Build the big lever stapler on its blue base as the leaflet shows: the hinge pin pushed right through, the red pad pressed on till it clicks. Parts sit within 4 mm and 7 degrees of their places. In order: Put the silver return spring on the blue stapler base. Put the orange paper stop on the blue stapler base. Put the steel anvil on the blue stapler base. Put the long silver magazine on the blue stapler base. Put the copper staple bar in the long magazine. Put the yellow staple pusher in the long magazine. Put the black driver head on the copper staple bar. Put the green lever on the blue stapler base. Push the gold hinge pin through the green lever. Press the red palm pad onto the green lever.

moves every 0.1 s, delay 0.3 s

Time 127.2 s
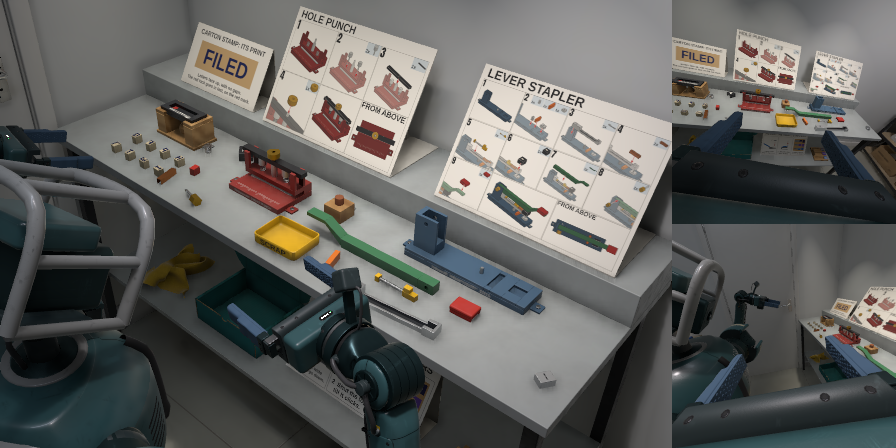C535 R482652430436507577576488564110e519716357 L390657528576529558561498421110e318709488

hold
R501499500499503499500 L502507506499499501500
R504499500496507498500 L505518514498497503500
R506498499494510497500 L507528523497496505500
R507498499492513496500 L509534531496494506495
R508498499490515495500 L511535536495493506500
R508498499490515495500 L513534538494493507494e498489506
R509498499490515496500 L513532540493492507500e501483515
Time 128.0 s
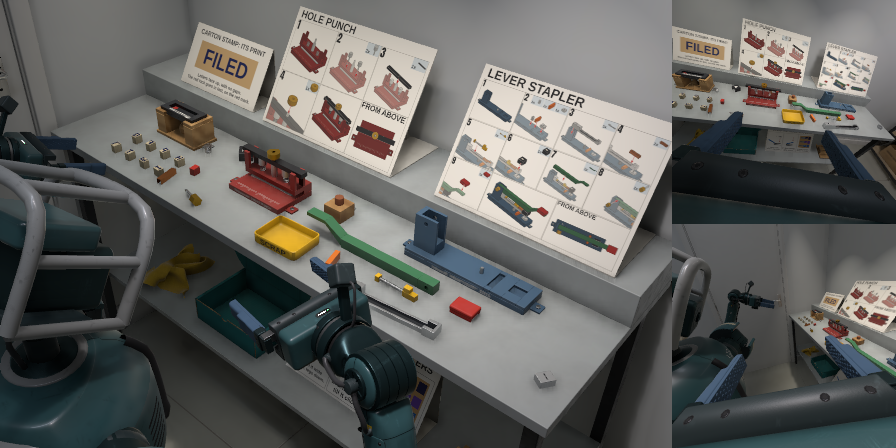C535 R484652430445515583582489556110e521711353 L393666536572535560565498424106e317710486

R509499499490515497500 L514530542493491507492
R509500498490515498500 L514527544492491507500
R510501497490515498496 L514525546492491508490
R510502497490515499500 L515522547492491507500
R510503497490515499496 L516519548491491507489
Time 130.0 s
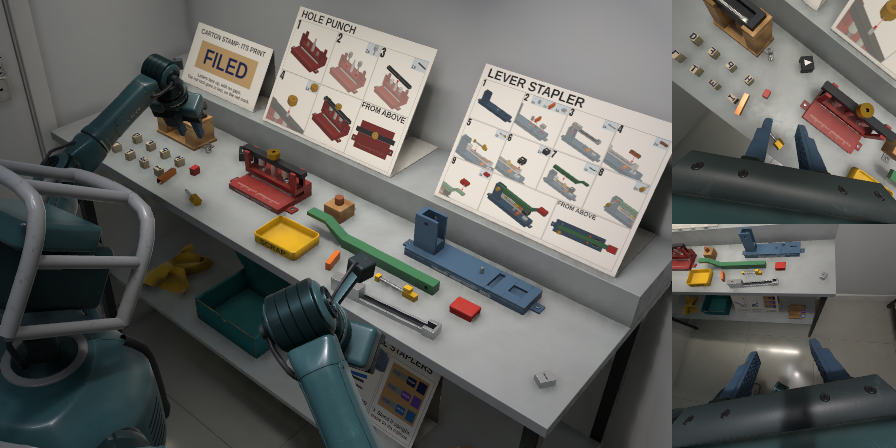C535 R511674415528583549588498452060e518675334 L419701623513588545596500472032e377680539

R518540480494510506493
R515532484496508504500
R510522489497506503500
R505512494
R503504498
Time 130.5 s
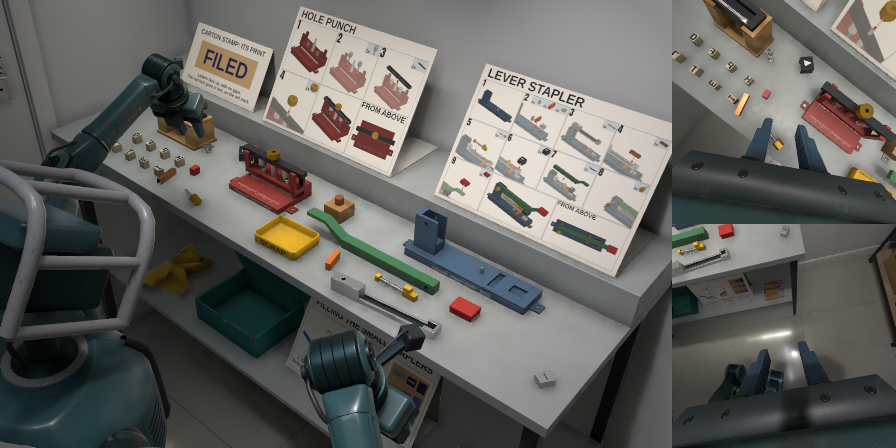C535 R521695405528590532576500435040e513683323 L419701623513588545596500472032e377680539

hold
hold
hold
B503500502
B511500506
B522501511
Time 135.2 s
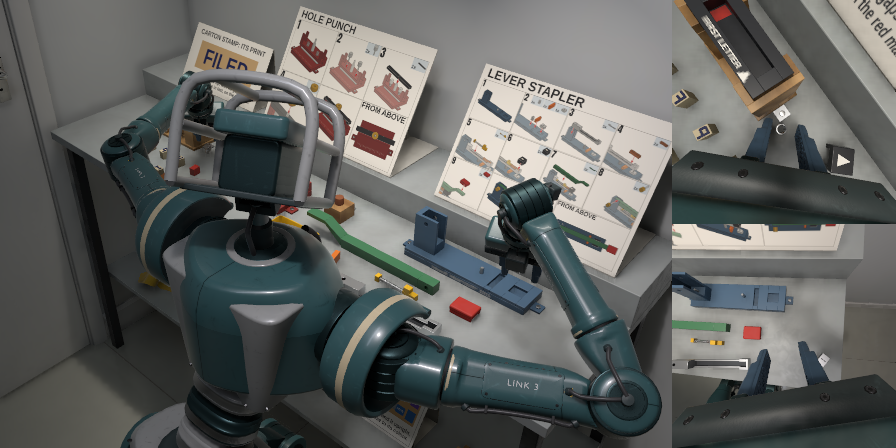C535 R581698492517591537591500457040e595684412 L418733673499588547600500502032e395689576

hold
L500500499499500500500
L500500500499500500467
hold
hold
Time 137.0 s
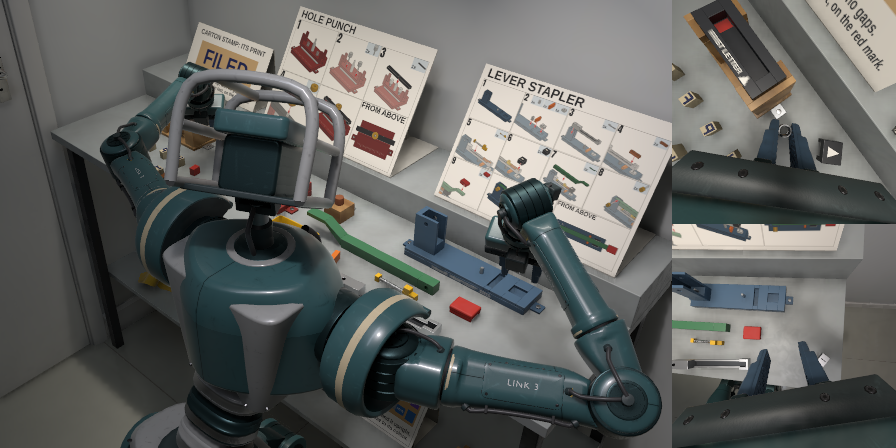C535 R581698492517591537590500457040e595684412 L419723671500588547600500501015e395688576

L538486468500509500500
L540493466499509500500
L541498466499510500500e498497497
L541501466499510500500
L541501465499510499500
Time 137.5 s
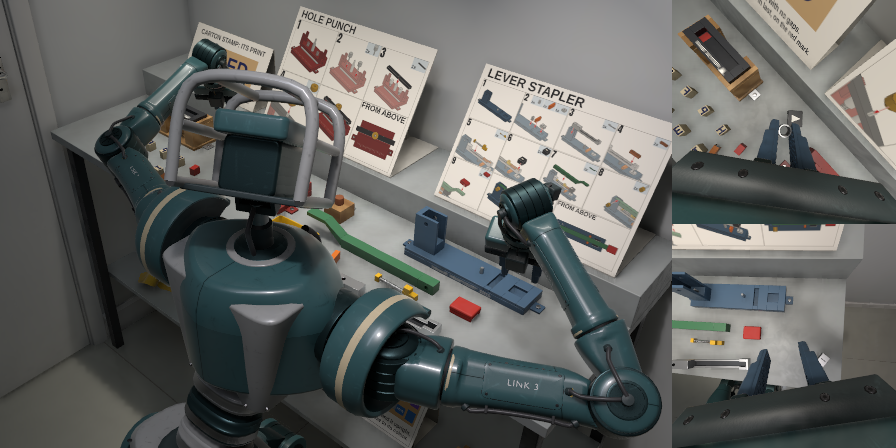C535 R581698492517591537590500457040e595684412 L436706658506588547599500488015e393685575

L541502465499510499500
L541502466500510500500
L541501466500509500500
L541501466499509500500
L541501465499510500500
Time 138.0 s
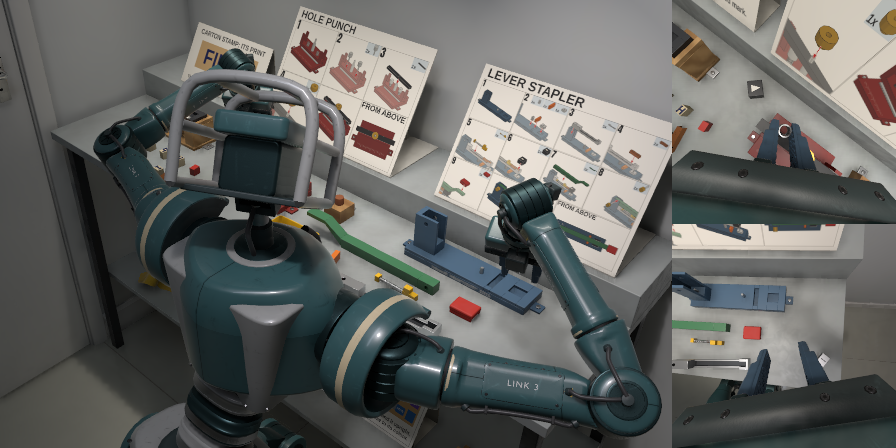C535 R581698492517591537590500457040e595685412 L460706638515588545595500468015e395685576

L541501466500510500500
L540501466500509499500
L540501466499509499500e523495509
L541500466499510500500
L541500466500510500500
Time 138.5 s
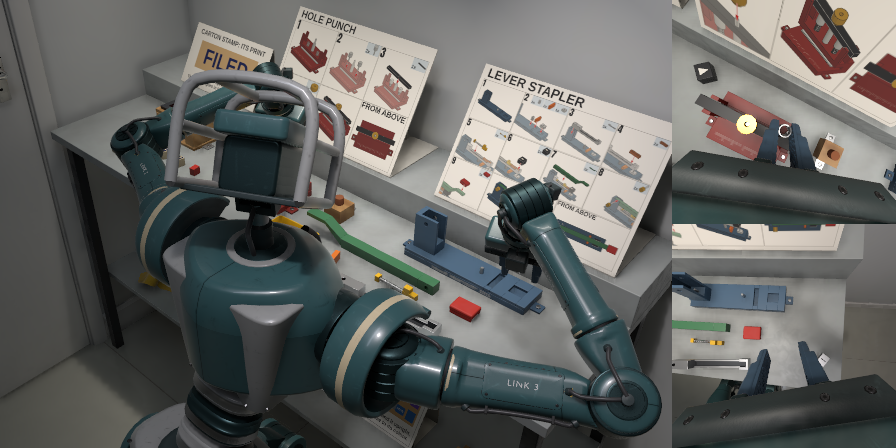C535 R581698492517591537590500457040e595685412 L483706620522588542588501452015e404685581

L540501466500510500500
L540501466500510500500
L541500466500509499500
L541500465500509499500
L540501466500509500500
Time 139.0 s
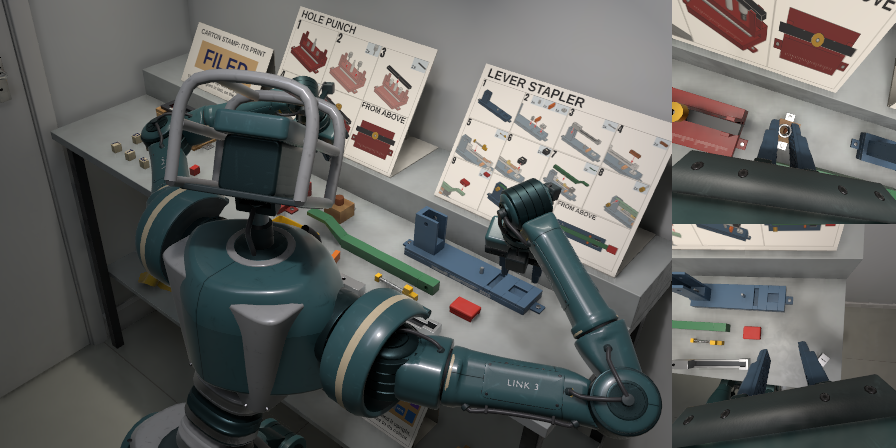C535 R581698492517591537590500457040e595684412 L505706602529588537578500437015e421683586

L540500466500510500500e538494500
L540500466500510500500
L541500466500510500500
L541501466500509499500
L541501466500509499500
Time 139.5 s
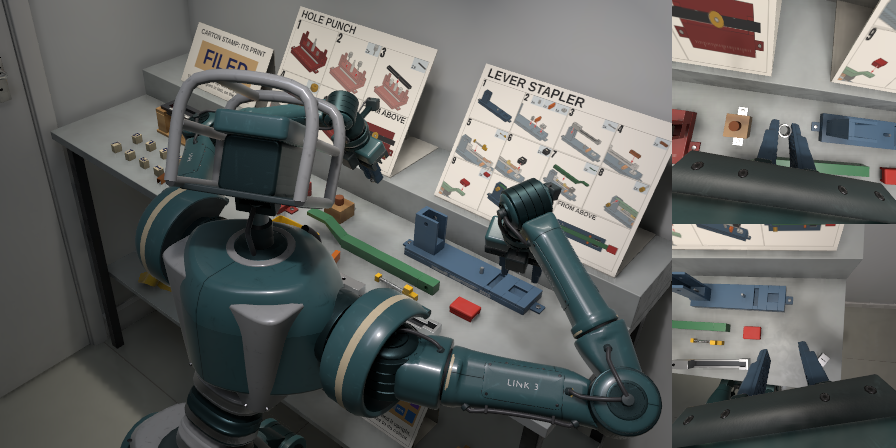C535 R581698492517591537590500457040e595684412 L527706583535588531566500425015e442681587

L540500465500510500500
L540500466500510500500
L540500466500509499500
L540501466500509499500
L539503467500509500500
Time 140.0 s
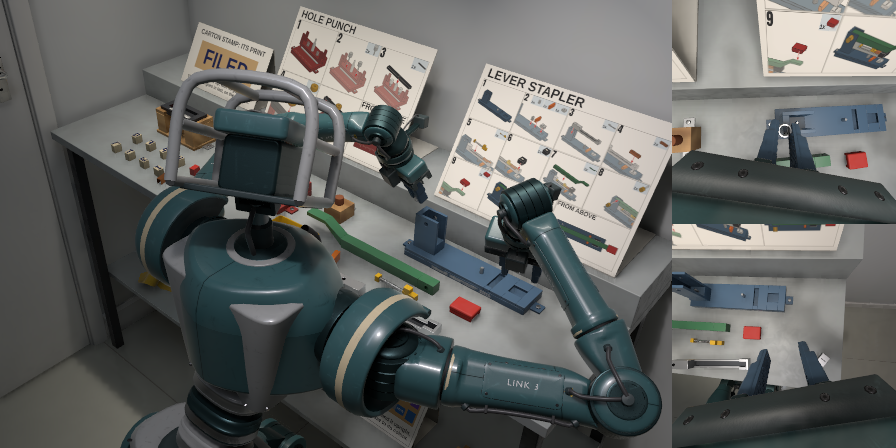C535 R581698492517591537590500457040e595684412 L549707565540589524551501414015e465680581

L536508470500509500500
L531515473500508499500
L524522480500506499500
L517526486500504499500
L510529492
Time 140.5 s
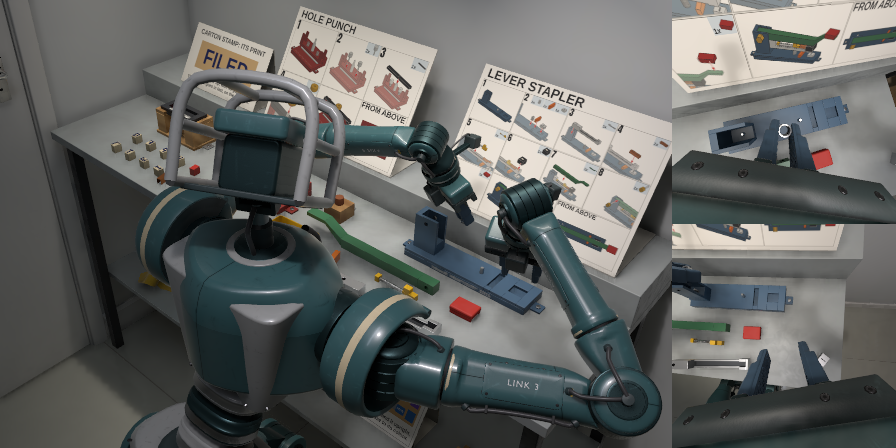C535 R581698492517591537590500457040e595684412 L570709548543589517536501407015e483680570

L505527496499501500500
L501523498499501500500
L500517499
L500509500
L500503500
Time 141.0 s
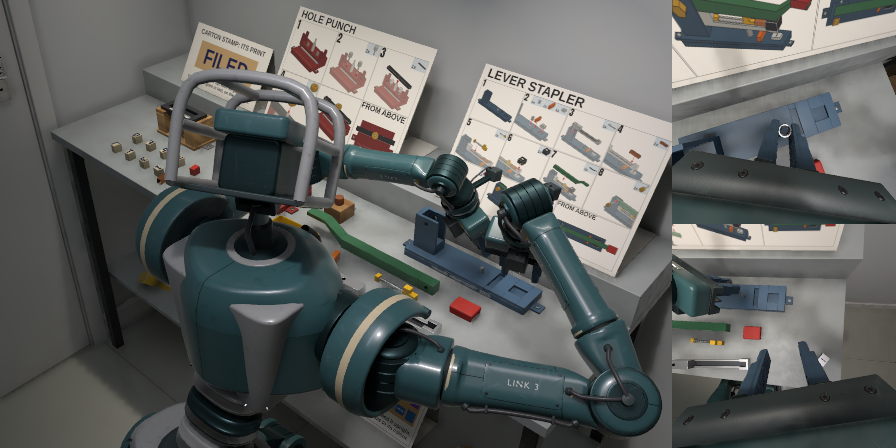C535 R581698492517591537591500457040e595684412 L577723543544588514531500405015e486687568

hold
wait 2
L500501502
L501503504
L501505504
L501507502
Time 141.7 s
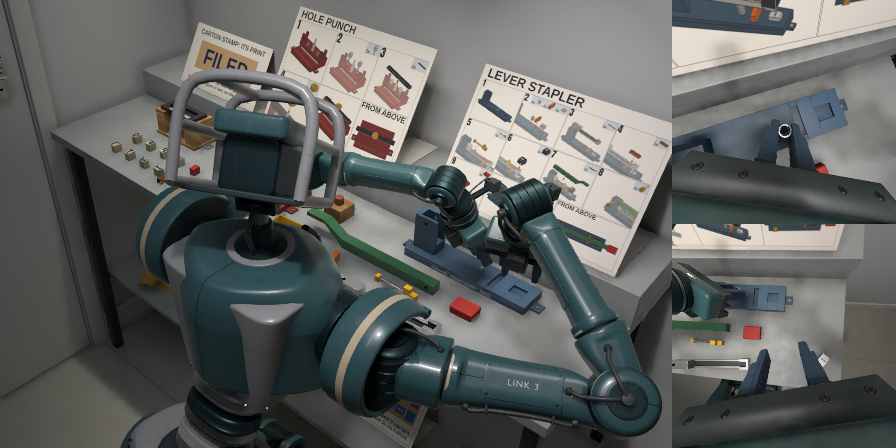C535 R581698492517591537590500457040e595684412 L577727542545588514531500405015e486689568

L500509500
L500510500
L500510500
L500509500
L500506500
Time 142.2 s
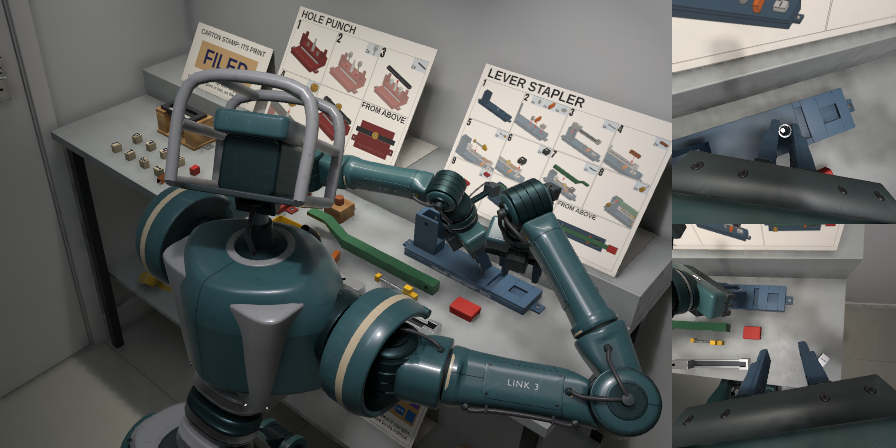C535 R581698492517591537590500457040e595684412 L577731544545588514531500405015e486691568

hold
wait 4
L500499500500500500512
hold
hold
hold
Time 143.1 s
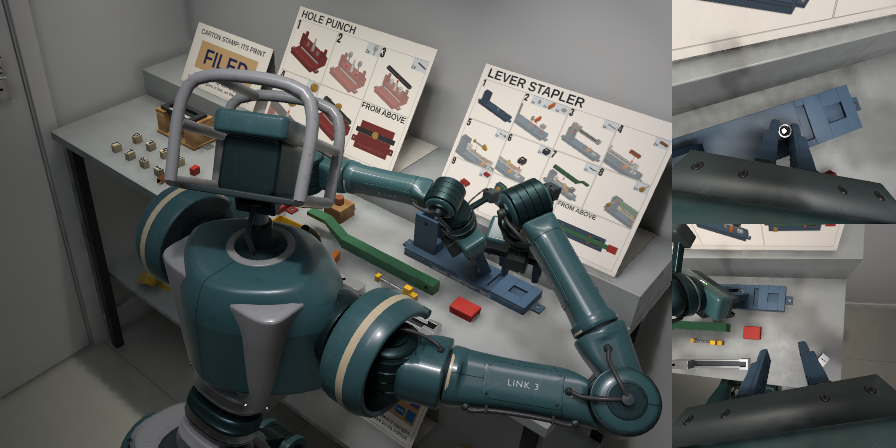C535 R581698492517591537591500457040e595684412 L577734544545588514531500405015e486692568

hold
hold
L500486500
L498471501
L493459504500499500500
L487454507500498500500
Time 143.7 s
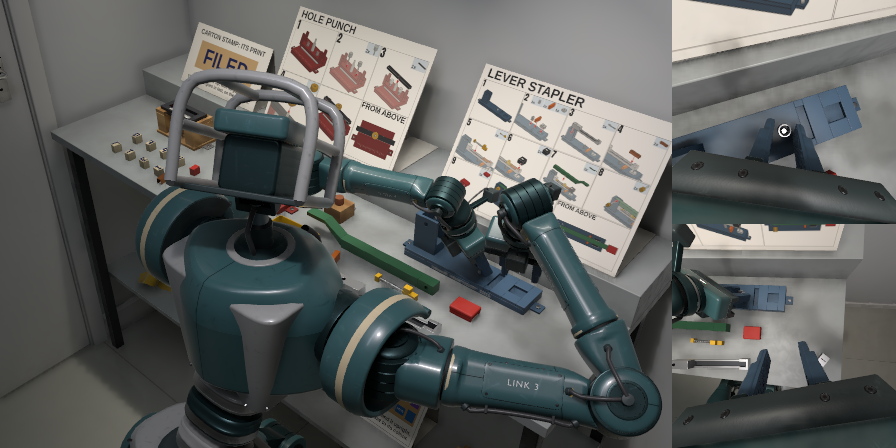C535 R581698492517591537591500457040e595684412 L577731544545588514531500405027e486691568

L478457512500496501500
R498501501 L469464516500495501503
R489504508 L461475520500493501500
R479507517 L456484522500493501500
R470510525 L454491524499492501500
